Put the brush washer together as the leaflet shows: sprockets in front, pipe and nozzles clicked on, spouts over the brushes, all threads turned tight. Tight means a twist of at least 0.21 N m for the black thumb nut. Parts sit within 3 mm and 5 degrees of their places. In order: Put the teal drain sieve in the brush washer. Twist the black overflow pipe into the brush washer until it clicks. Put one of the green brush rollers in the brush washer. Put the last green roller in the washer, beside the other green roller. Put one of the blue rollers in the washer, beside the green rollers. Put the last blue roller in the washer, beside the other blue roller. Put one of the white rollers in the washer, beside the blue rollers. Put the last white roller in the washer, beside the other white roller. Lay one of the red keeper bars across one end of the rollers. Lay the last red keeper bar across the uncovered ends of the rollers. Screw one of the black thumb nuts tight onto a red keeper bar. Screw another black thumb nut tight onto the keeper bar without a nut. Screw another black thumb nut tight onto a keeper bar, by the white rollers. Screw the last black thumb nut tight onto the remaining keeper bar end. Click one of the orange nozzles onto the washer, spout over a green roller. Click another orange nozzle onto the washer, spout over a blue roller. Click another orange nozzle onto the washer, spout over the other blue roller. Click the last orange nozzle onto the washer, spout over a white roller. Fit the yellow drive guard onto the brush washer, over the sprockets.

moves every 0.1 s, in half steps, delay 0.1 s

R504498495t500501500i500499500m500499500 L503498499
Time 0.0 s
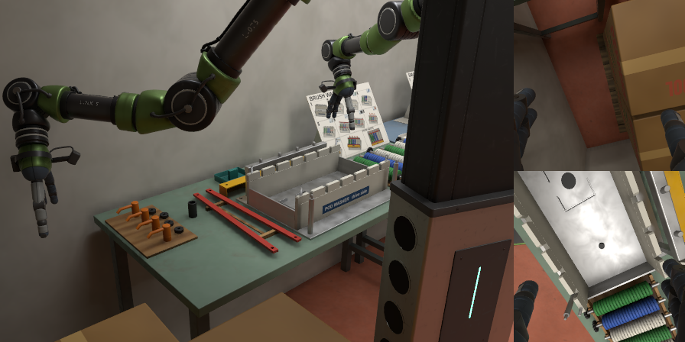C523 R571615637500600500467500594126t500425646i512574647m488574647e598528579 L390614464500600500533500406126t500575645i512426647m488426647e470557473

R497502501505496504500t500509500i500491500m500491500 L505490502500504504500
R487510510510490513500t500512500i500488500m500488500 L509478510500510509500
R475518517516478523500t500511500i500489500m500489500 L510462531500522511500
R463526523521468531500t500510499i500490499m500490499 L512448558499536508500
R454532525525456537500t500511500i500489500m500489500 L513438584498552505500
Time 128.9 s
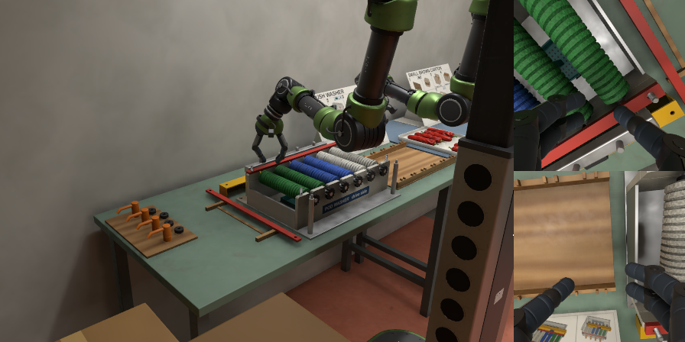C523 R609639670500600500425500434053t500465645i512535647m488535647e651592592 L507641606505600503400505493029t500524646i512477647m488477647e563591530

L435552410497428497500
L443562420497436497500
L453566433497444497500
L463566444499452497500
L472562459499462497500
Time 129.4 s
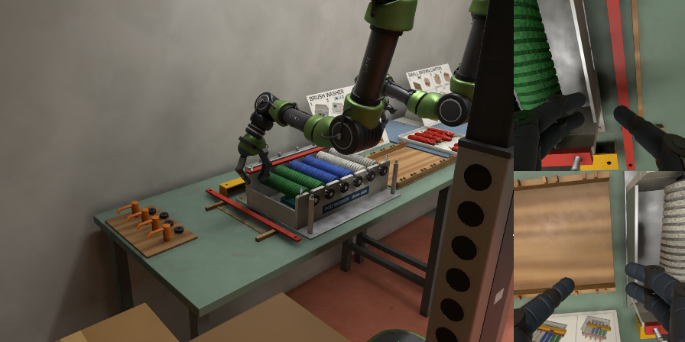C523 R609639670500600500425500434053t500465645i512535647m488535647e651592592 L495653590507600505415508449029t500524646i512477647m488477647e560591529

L482554470498470499500
L488544482498480499500
L496526489500488500500
hold
L501502498
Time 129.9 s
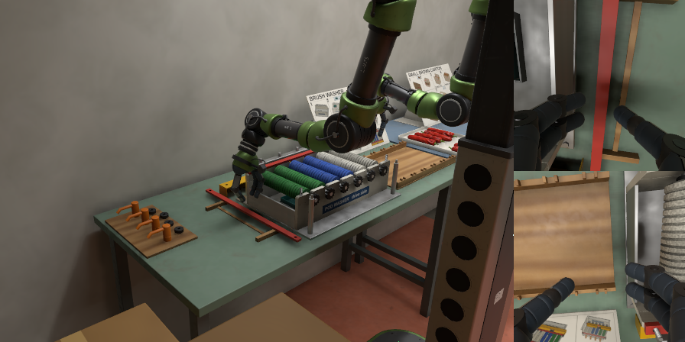C523 R609639670500600500425500434053t500465645i512535647m488535647e651592592 L491662585507600506425509435029t500524646i512477647m488477647e558590530

hold
hold
L502514501
L502528501
L502544501
L502550501
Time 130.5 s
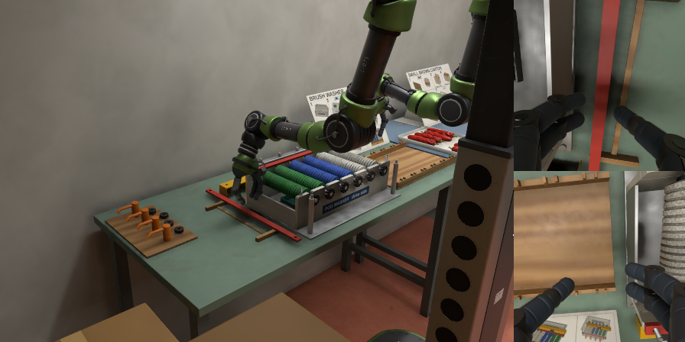C523 R609639670500600500425500434053t500465645i512535647m488535647e651592592 L491665585507600506425509434029t500524646i512477647m488477647e557590531

L502550501
L503544499
L503534499
L504526500
L504518500
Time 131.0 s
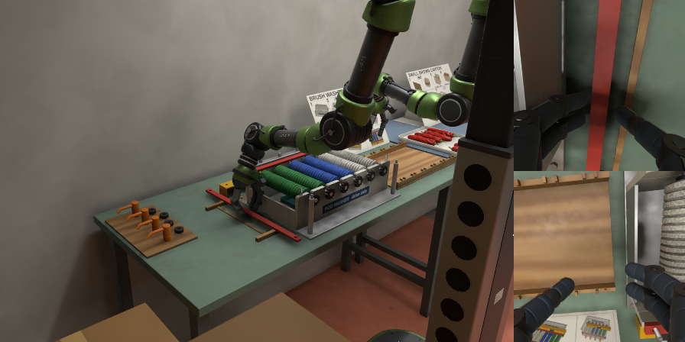C523 R609639670500600500425500434053t500465645i512535647m488535647e651592592 L491674585507600506425510434028t500524646i512479647m488479647e555589533

Lt500495500i500504500m500504500
L506508501497498503500t500488500i500510500m500510500
Lt500492497i500506498m500506498
Lt500482492i500515495m500515495
Lt500473485i500521490m500521490
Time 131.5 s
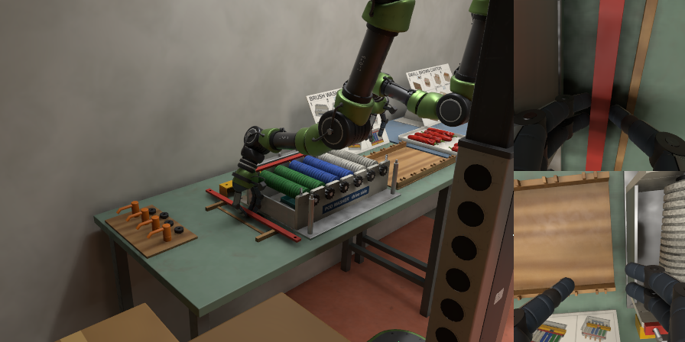C523 R609639670500600500425500434053t500465645i512535647m488535647e651592592 L491676585507600506426509434015t500517645i512485646m488485646e555589533

Lt500471484i500522490m500522490
Lt500472485m500522490
Lt500473486i500522490
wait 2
L504474500499504502500
L506448501499508502500
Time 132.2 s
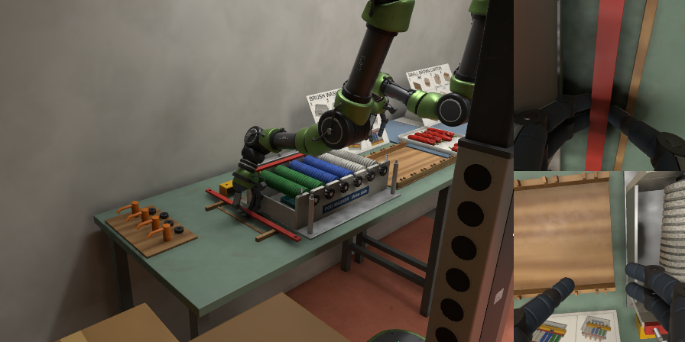C523 R609639670500600500425500434053t500465645i512535647m488535647e651592592 L491676585507600506426509434012t500515644i512486646m488486646e555589533

L508412501499516502500
L510386502499524502500
L516362503499534502500
L521344503499544502500
L530336502499550502500
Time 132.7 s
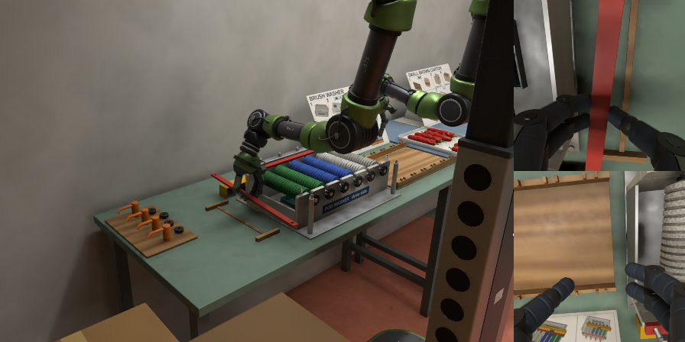C523 R609639670500600500425500434053t500465645i512535647m488535647e651592592 L493657586506600504417507445012t500515644i512486646m488486646e561591527

L536332503499554502500
L548332506499558502500
L561336510497560501500
L579346513498564499500
L600362516498564499500
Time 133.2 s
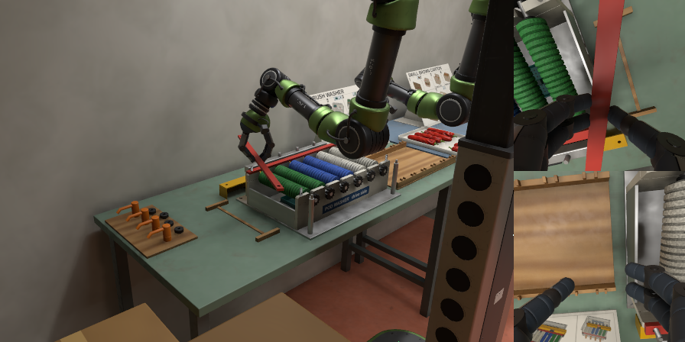C523 R609639670500600500425500434053t500465645i512535647m488535647e651592592 L502624588505600501402506480012t500515644i512486646m488486646e565592524

L625394520498566499500
L645428523498564499500
L660474525498564499500t500474487i500523489m500523489
L664510524499564497500
L661546526499562497500
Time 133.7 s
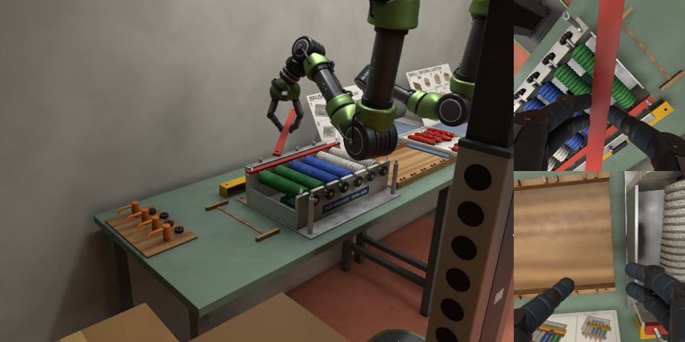C523 R609639670500600500425500434053t500465645i512535647m488535647e651592592 L527607592505600498403505524012t500515644i512486646m488486646e571593518

L653570524500560496500
L643586522500556496500
L631594521500552496500
L615592518500546496500
L601588514500540496500
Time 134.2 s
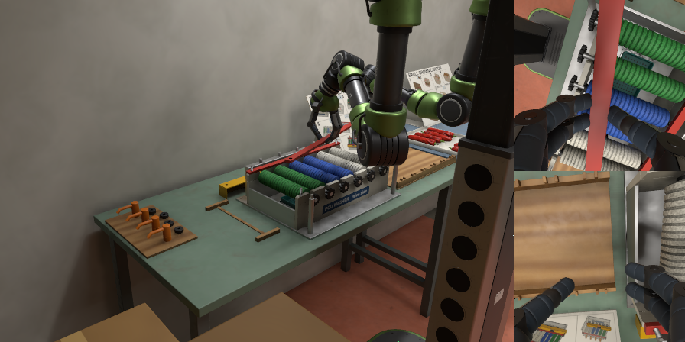C523 R609639670500600500425500434053t500465645i512535647m488535647e651592592 L556621597504600494420507560012t500515644i512486646m488486646e573593508

L585580511500532496500
L570570509500526496500
L551558507
L533548504501510498500
L518532499501506498500
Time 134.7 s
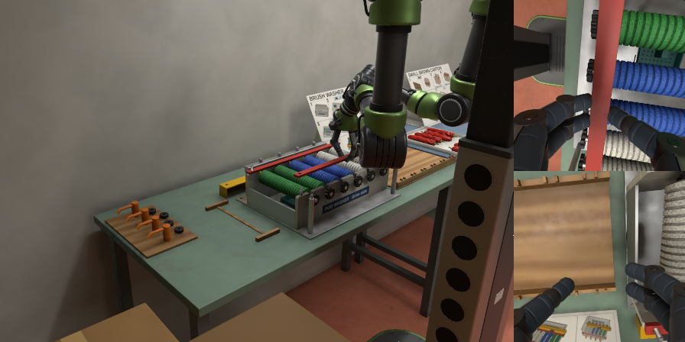C523 R609639670500600500425500434053t500465645i512535647m488535647e651592592 L571636600505600493433509574012t500515644i512486646m488486646e572593506

hold
hold
hold
hold
hold
L500502500502498501500
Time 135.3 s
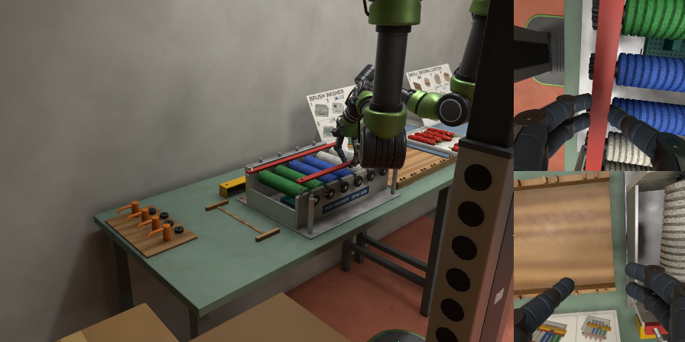C523 R609639670500600500425500434053t500465645i512535647m488535647e651592592 L573639600505600493435509575012t500515644i512486646m488486646e572592505

L498506499504498502500
L498510499
L497512497
L499512497503500503500
L499514497
